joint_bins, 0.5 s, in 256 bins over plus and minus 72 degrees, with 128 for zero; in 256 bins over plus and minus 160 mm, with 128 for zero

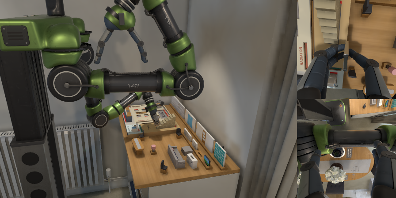R joints 5 80 131 3 109 -3, 243 -239 1493, 0 0 -100, 100 0 0, 126, tips 0 -75 146, 12 74 147, -12 74 147. L joints 23 5 110 44 -109 78, 515 315 952, 30 5 -95, 1 -100 -5, 2, tips 0 9 144, 12 -10 146, -12 -9 146. Torso joints 688. Base. Camera 168 -936 1636, 21 90 -37, 97 -22 1

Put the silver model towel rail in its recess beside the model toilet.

128 128 128 128 128 128 255 128 128 128 128 128 128 128 128 128 143 123 136 120 141 185 0 128 128 128 128 128 128 128 128 128 128 128 128 128
